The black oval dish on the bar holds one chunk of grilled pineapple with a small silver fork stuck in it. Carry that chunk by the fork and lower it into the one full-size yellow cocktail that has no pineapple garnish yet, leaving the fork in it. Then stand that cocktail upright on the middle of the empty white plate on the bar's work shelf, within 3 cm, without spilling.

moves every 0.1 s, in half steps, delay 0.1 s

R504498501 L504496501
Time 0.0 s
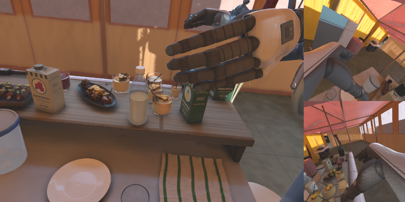C531 R564541517442556441419470551136t521485675i530648677m506649678r482650673l460647646e690590593 L517521349416539536541504591136t521515675i530352677m506351678r482350673l460353646e611591297

Li499500500m500502500
Li497500500m500527498r500515502l500503502
Li494500500m501562479r501559491l502531509
Li493500499m502575446r502583458l509576494
Lm503552440r503567425l510584454
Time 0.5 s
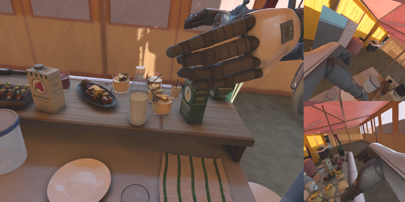C531 R564541517442556441419470551136t521485675i530648677m506649678r482650673l460647646e690590593 L517521349416539536541504591103t521516675i523355677m507428637r484429643l467416648e611591297

Lm502520460r502528437l506551436
Lr501504469l501512453
Lm500501491r501500493l500498480
Li500499500r501500497l501498492
L501498504t500497501i500502500r500500498
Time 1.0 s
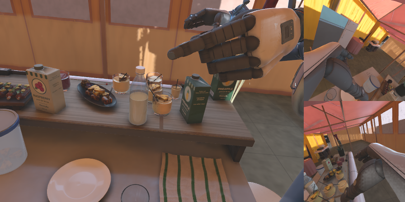C531 R564541517442556441419470551136t521485675i530648677m506649678r482650673l460647646e690590593 L517521349416539536541504591097t521516675i522357678m509438607r486443595l469445586e611591297

L495496512497502497500t500493501i500506500
L485492529494504491500t500490501i500508500
L470486547488506484500t500490501i500509500
L457486566484510479500t500490500i500509500
L448484581481512474500t500490500i500510500e439358486
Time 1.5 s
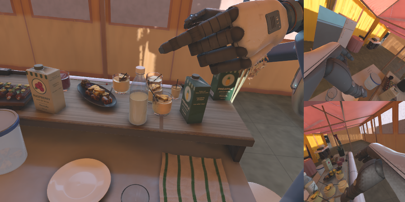C531 R564541517442556441419470551136t521485675i530648677m506649678r482650673l460647646e690590593 L511520357421550537546506589076t522502677i522369678m509438606r486443594l470444585e603577295

L442488589479512472500t500490500i500510500e440342492
L438494592478512470500t500490500i500510500e443330504
L438504592478514470500t500489500i500510500e450334515
L439512594478514470500t500490500i500511500
L440526591480514470500t500490500i500511500
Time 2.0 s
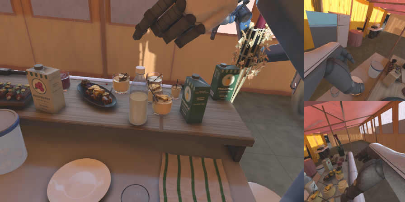C531 R564541517442556441419470551136t521485675i530648677m506649678r482650673l460647646e690590593 L496522380441574533557509582051t522485677i522387678m509438606r486443594l470444585e590537296

L440534591481512472500t500490500i500511500
L441546587481512474500t500490500i500510500
L445554584482512476500t499490500i499511500
L448566579484512477500t499490500i499511500e452420578
L453572574484512479500t500490500i500511500
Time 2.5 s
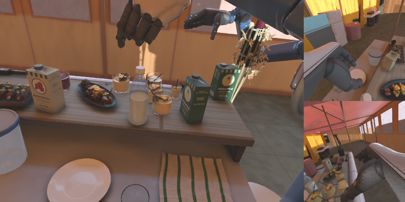C531 R564541517442556441419470551136t521485675i530648677m506649678r482650673l460647646e690590593 L480538402466591522567507574024t521468677i521405678m509438606r486443594l470444585e579507312

L455580569486510479500t501489500i501511500
L457582566487510481500t500489500i500506500
L457584566487510483500t500489500i500505500
L457586566487510483500t500491498i501512497m500500498r500500498l500500499
L460586562487508483500t500499500i500502500m500499500r500499500l500501500
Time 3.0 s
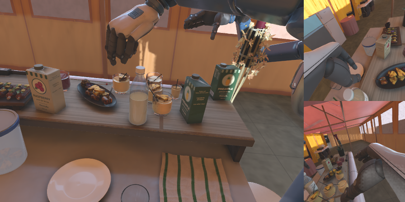C531 R564541517442556441419470551136t521485675i530648677m506649678r482650673l460647646e690590593 L470557417483598513573503568003t521452677i522418678m509438605r486443593l470444584e567496335

L463586559488508484500t500499500m500500501r500500501l500500501e449504599
L470580547491506488500i499495501m500500501r500500501
L482574533494504493500t500499500l501500500
L492558517
L500542506500502500500
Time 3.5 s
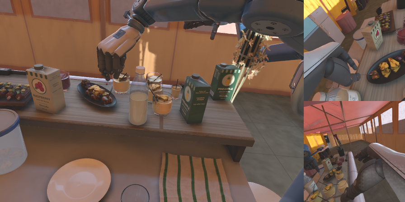C531 R564541517442556441419470551136t521485675i530648677m506649678r482650673l460647646e690590593 L463577427494600506576500565003t521452677i522416678m509438606r486443594l470445585e558498352

L502522500
hold
L504498501
hold
hold
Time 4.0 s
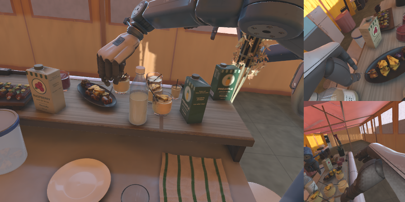C531 R564541517442556441419470551136t521485675i530648677m506649678r482650673l460647646e690590593 L463580427494600506576500565003t521452677i522416678m509438606r486443594l470445585e558499352

hold
hold
L506494499
L506492500
L506494500
hold
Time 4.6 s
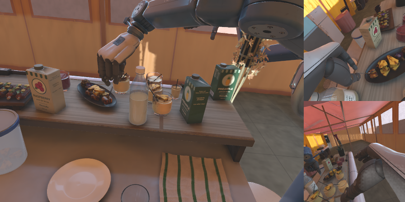C531 R564541517442556441419470551136t521485675i530648677m506649678r482650673l460647646e690590593 L463580427494600506576500565003t521452677i522416678m509438606r486443594l470445585e558499352

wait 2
L504502501
L502508501
L500520502
L501528504e491506521
L501536504e492496527
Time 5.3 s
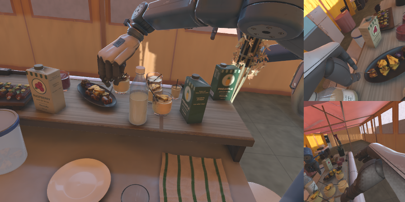C531 R564541517442556441419470551136t521485675i530648677m506649678r482650673l460647646e690590593 L463583427494600506576500565003t521452677i522416678m509438606r486443594l470445585e557499353

L501534504e492498527
L500524502e493502520
L502516501
hold
hold
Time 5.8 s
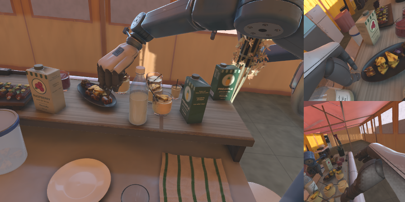C531 R564541517442556441419470551136t521485675i530648677m506649678r482650673l460647646e690590593 L462591428495600506576500565003t521452677i522416678m509438606r486443594l470445585e556499355

hold
Lt500496500i500503500
Lt500495500i501504500
Lt500495500i501505500
Lt500495500i501505500
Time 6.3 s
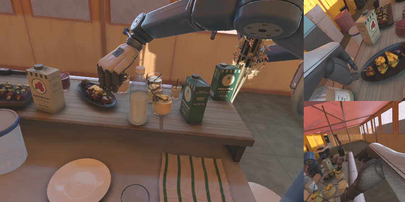C531 R564541517442556441419470551136t521485675i530648677m506649678r482650673l460647646e690590593 L462591428494600506576500565000t521447677i523420678m509438606r486443594l470445585e556499355

Lt500496500i500505500
Lt500495500i500505500
Lt500499499i500502499
Lt500495498i501505498m500500498r500500498l500499498
Lt501492497i502508497m500501495r500500496l501500496
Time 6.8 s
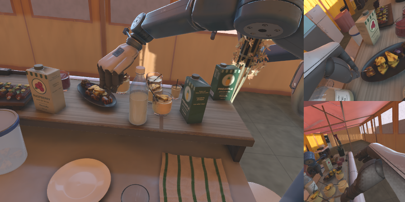C531 R564541517442556441419470551136t521485675i530648677m506649678r482650673l460647646e690590593 L462591428494600506576500565000t521444677i523424678m509438605r486443593l470445584e556499355

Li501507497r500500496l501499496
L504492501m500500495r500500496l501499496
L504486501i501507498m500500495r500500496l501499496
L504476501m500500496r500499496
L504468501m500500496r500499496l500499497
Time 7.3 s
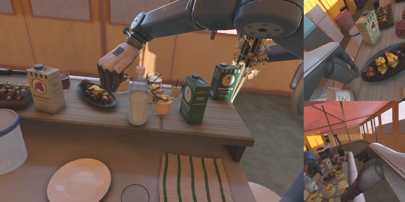C531 R564541517442556441419470551136t521485675i530648677m506649678r482650673l460647646e690590593 L462588428494600506576500565000t522443676i524424678m509439597r486443586l470443577e557498355

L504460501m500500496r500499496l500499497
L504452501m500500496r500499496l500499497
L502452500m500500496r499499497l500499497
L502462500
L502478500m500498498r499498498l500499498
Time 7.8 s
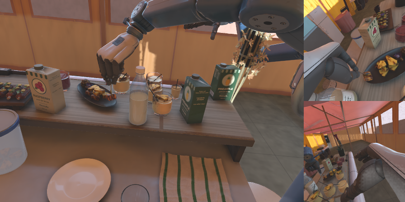C531 R564541517442556441419470551136t521485675i530648677m506649678r482650673l460647646e690590593 L462579428494600506576500565000t521443676i524425678m509438591r486442581l469441573e558495354

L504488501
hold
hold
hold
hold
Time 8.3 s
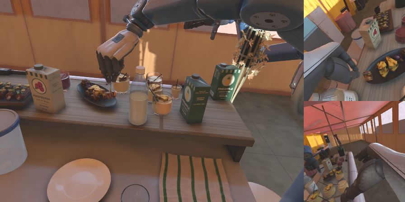C531 R564541517442556441419470551136t521485675i530648677m506649678r482650673l460647646e690590593 L462578428494600506576500565000t521443676i524425678m509436590r486440580l469441572e558494355

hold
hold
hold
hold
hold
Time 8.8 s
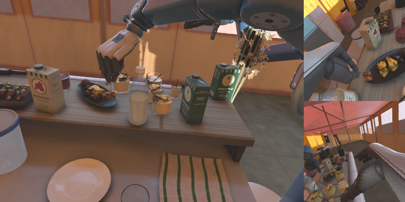C531 R564541517442556441419470551136t521485675i530648677m506649678r482650673l460647646e690590593 L462578428494600506576500565000t521443676i524425678m509436590r486440580l469441572e558494354

L509492504502502501500
L516486506502506501500
L528478514502510501500
L542470520502514501500
L557458529502520501500
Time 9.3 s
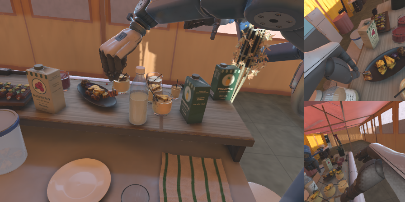C531 R564541517442556441419470551136t521485675i530648677m506649678r482650673l460647646e690590593 L467575430494599508580500560000t521443676i524425678m509436590r486440580l469441572e560493351

L567450537504526501500
L578444546505530503500
L583444553507534502500e517494471
L585448561507536502500e513498476
L581454566507538502500
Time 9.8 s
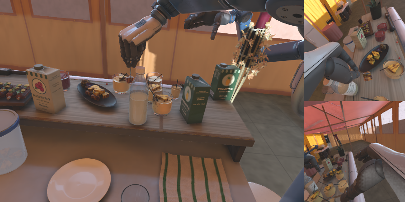C531 R564541517442556441419470551136t521485675i530648677m506649678r482650673l460647646e690590593 L485563442493599514593501537000t521443676i524425678m509436590r486440580l469441572e566491342

L575464576507540502500
L568474582506540500500
L558488591508538500500
L551500596509538502500e484502533
L542510593509536502500e479508538
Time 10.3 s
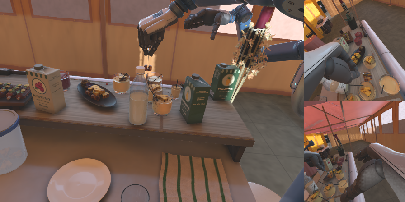C531 R564541517442556441419470551136t521485675i530648677m506649678r482650673l460647646e690590593 L502558466497598520600503502000t521443676i524425678m509436590r486440580l469441572e566488343

L535514584507532502500e478510536
L527520565507524502500
L520526547506516500500
L513524526504510501500
L506520509
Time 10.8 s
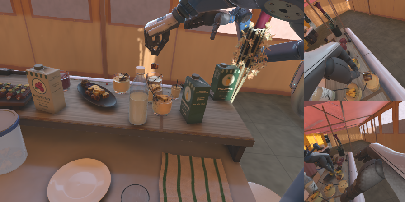C531 R564541517442556441419470551136t521485675i530648677m506649678r482650673l460647646e690590593 L506563478499597523599504486000t521443676i524425678m509436590r486440580l469441572e563490349

L504512501
hold
L502498501502500500500
L502496501
hold
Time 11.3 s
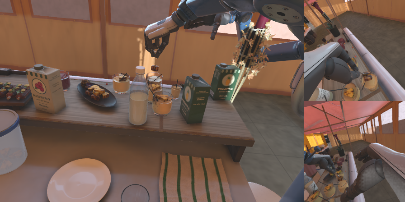C531 R564541517442556441419470551136t521485675i530648677m506649678r482650673l460647646e690590593 L506565479499597524599504485000t521443676i524425678m509436590r486440580l469441572e562491349

hold
hold
L504502499
L504506499
L504516501
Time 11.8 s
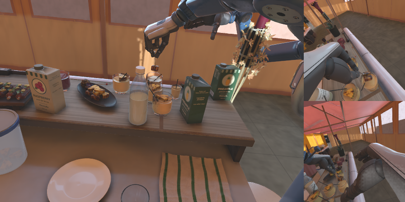C531 R564541517442556441419470551136t521485675i530648677m506649678r482650673l460647646e690590593 L506566478499597524599504485000t521443676i524425678m509436590r486440580l469441572e562491349

L502522501500498500500
L502528501
L502526501
L504526499
L504524499
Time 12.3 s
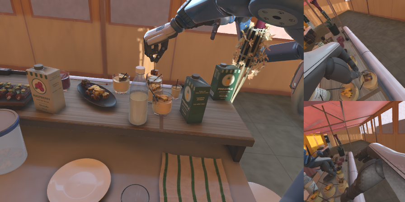C531 R564541517442556441419470551136t521485675i530648677m506649678r482650673l460647646e690590593 L506573479499597524599504486000t521443676i524425678m509436590r486440580l469441572e561493350

L504520499
L504512501t502495498i501505498m500500499r500499499
Lt500498499i500502499r500499500
Lt500501500i500499500m500500501r500501500
Lm500500501r500501500
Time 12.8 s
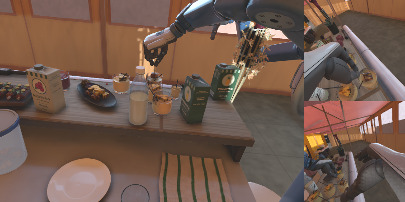C531 R564541517442556441419470551136t521485675i530648677m506649678r482650673l460647646e690590593 L506576479499597524599504486000t521444676i523424678m509436590r486440580l469441572e560494351

Lt500501500i500499500
Lt500501500i500499500
Lt500503500i499497500
Lt500507500i499492500m500500503r500501503l501502503
Lt500510500i498490500r500502509l500502504
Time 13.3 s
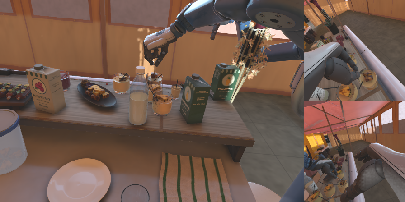C531 R564541517442556441419470551136t521485675i530648677m506649678r482650673l460647646e690590593 L506576479499597525599504486000t521448676i523420678m509436591r486441580l469441573e560494351

Lt500511500i498488500m500503507l500501506
Lm500501505r500501504l500501505
Lr500500503
Lm500502505r500500503l501500502
Lm500502506r500500503l501500502
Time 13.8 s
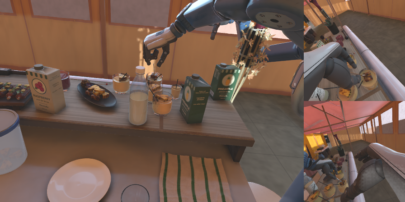C531 R564541517442556441419470551136t521485675i530648677m506649678r482650673l460647646e690590593 L506576479499597525599504486014t521459676i521408678m509439601r486443590l469443580e560494351

Lr500500503l501500502
Lm500499503r500500503l500500502
Ll500500502
Lm499499502
Ll501501501
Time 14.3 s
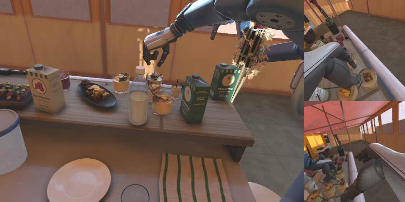C531 R564541517442556441419470551136t521485675i530648677m506649678r482650673l460647646e690590593 L506576479499597525599504486015t521459676i521408678m509439605r486443594l469443583e560494351

Li501500500m499499501l501501501
L504492499498500500500t500504500i500496500l501501501
L505484497t500507501i500493500
L505468495t500510501i500490500
L504452493t500511500i500489500e505494497
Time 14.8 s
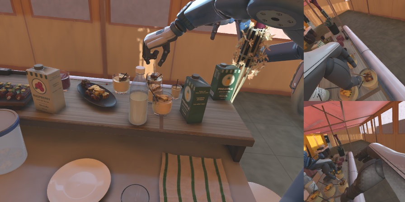C531 R564541517442556441419470551136t521485675i530648677m506649678r482650673l460647646e690590593 L506574478499597524599504486025t521466677i522401678m508438606r486443594l470445584e561493350

L504446493
L504456493
L503474497
Li499500500
L502496501
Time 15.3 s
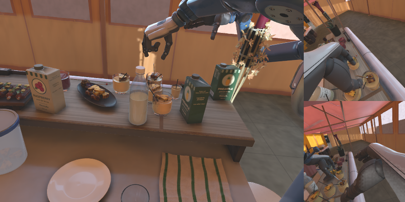C531 R564541517442556441419470551136t521485675i530648677m506649678r482650673l460647646e690590593 L506565477499597524599504486037t521474676i522393678m508438606r486443594l470445584e563491348

hold
hold
Li500499500
Lt500505501i501493501m500500505
Lt500517502i502485502m499495529
Lt501527502i504470501m498465559
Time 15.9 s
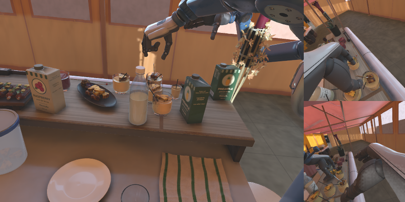C531 R564541517442556441419470551136t521485675i530648677m506649678r482650673l460647646e690590593 L506565477499597524599504486048t521481678i523385680m508439617r486443594l470445584e563491348

Lt501530499i507468498m498433560
Lt500524496i509479497m500423536
Li507491498m503455510
Lm503477500
hold
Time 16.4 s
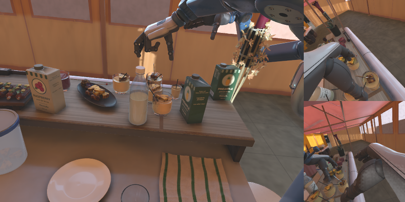C531 R564541517442556441419470551136t521485675i530648677m506649678r482650673l460647646e690590593 L506565477499597524599504486136t521515675i533352677m509356678r486443594l470445584e563491348

Lm500495500
Lt500493501i500501500m500503500
L507500504495504503500t500489501i500505500m500507500
L508504508491508506500t500488501i501507500m500510500
L514510513484514510500i501506498m500510500
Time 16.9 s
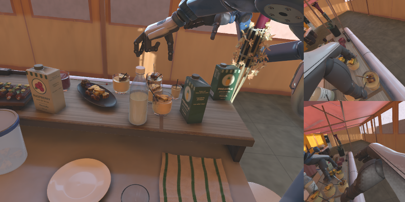C531 R564541517442556441419470551136t521485675i530648677m506649678r482650673l460647646e690590593 L507566477498598521598506483123t521505676i533361680m509358678r486443594l470445584e563490349

L515518517477520514500t500494500m500510500
L519522518473524517500t500495500i500501499m500505500
L519522520473524517500i500503500m500505500
L519520518473524517500t500496500m500501500
L519520518473524517500t500491501i500506501m500504500r500500498l500500498
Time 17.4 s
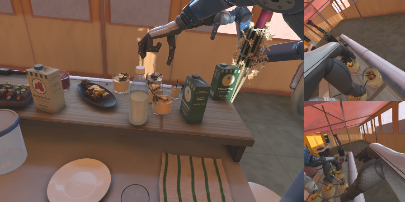C531 R564541517442556441419470551136t521485675i530648677m506649678r482650673l460647646e690590593 L509572481485599499591513461106t521496676i534368678m509369678r486443594l470445584e562485360

L519522518474524519500t500500501i500502500m500501500r499500500l500500501e491488556
L519522518474524519500t500503500m500501500l500500501e491490556
L519524518473524517500r500500501e492490558
L518526516473524517500e494492557
L518526516473524517500e488506552
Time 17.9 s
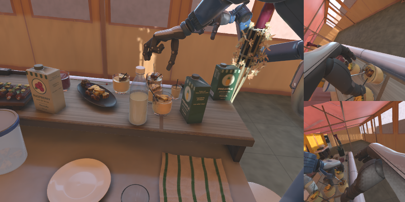C531 R564541517442556441419470551136t521485675i530648677m506649678r482650673l460647646e690590592 L512578484470594482580514442106t521497677i534370678m509370678r486443594l470445585e561481372

L518524516473524517500e483520546
L518524516473524517500e483520546
L518526516473524517500e483522546
L520526516473524517500e482528544
L520526514475524517500e486524543
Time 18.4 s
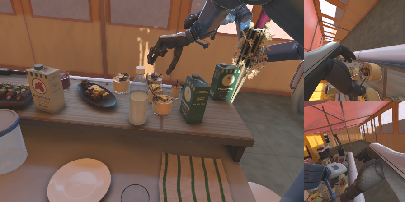C531 R564541517442556441419470551136t521485675i530648677m506649678r482650673l460647646e690590593 L515584487452582469564509424106t521497677i534370678m509370678r486443594l470445585e558485382

L517526512475524517500e485526541
L517524512475522517500e483530537
L515520509481518513500e485530533
L510512508486512510500
L505504503
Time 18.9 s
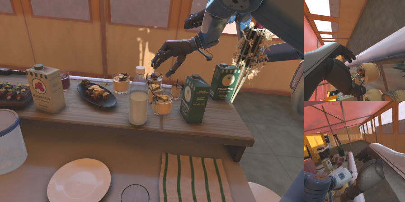C531 R564541517442556441419470551136t521485675i530648677m506649678r482650673l460647646e690590593 L517589490436568464549501413106t521497677i534370678m509370678r486443594l470445585e555489389

L504500499498502500500
L503498497
hold
hold
L500502498
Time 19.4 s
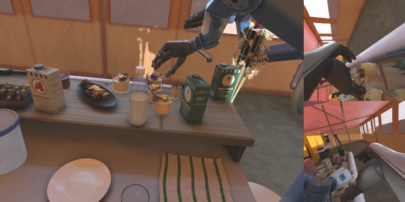C531 R564541517442556441419470551136t521485675i530648677m506649678r482650673l460647646e690590593 L517589490436568464549500413106t521497677i534370678m509370678r486443594l470445585e555489389

L495510497
L490520492
L485530489
L482534486
L480536486t500498500i500503500m500502500
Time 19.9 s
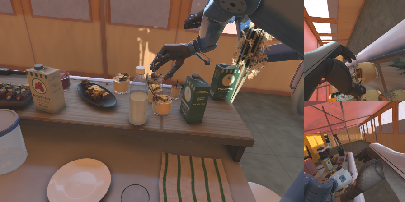C531 R564541517442556441419470551136t521485675i530648677m506649678r482650673l460647646e690590593 L514596488436568464549500413106t521497677i534370678m509370678r486443594l470445585e554492389

L483530490t500495500i500506500m500505500
L487526491t500495500m500505500
L492518494t500499500i500501500m500501500
L497512495t500491500i500505500m500504500r500500498l501500498
L499504496t500499500i500501500m500501500r500500499l501500500
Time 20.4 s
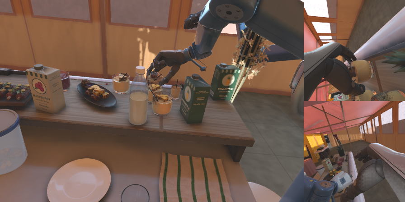C531 R564541517442556441419470551136t521485675i530648677m506649678r482650673l460647646e690590593 L511601487436568464549500413094t521491677i534376678m509375678r486443594l470445584e552496389

L501500498t500496500i500503500m500503500
Lt500503500i500498500m500499500r500500501l500500501
Lt500499500i500502500m500502500
Lt500496500i500505500m500505500
hold
Lt500496500i500505500m500505500
Lt500496500i500501500m500505500
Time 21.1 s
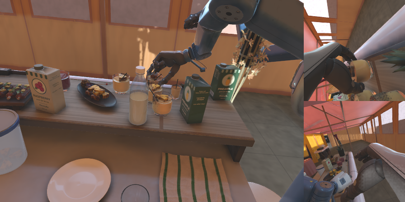C531 R564541517442556441419470551136t521485675i530648677m506649678r482650673l460647646e690590593 L510602487436568464549500413082t522485677i534382678m509382678r486443594l470445584e552496389

Lt500496500m500505500
Lt500501500m501500500
Lt500486499i499508500m500507499r500499498l500500499
Lt501471496i499515499m500514497r500500496l501500496
Lt502459492i499521497m499520495r500500496l501499496
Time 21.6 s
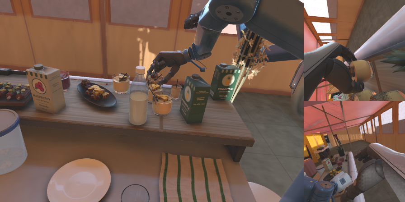C531 R564541517442556441419470551136t521485675i530648677m506649678r482650673l460647646e690590593 L510602486436568464549500413077t522483677i533384678m509384678r486443593l470445584e552496389

Li499521497m499520495r500500496l501499496
L502492500t503460492m499521495r500500496l501499496
L502486500i498521497r500500496
L502476500t503459491i498522497m500522495r500499496l500499497
L502466500r500499496l500499497
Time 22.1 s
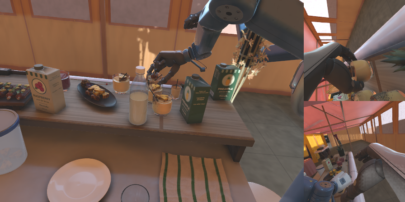C531 R564541517442556441419470551136t521485675i530648677m506649678r482650673l460647646e690590593 L510600486436568464549500413075t523482677i534385678m509386678r486443585l470443577e552496388

L504454499
L504444501t501458491r499499497l500499497
L504444501e507484488
L504450501i498523497m499522495r499498498l500499498e506488490
L503466497e505490495
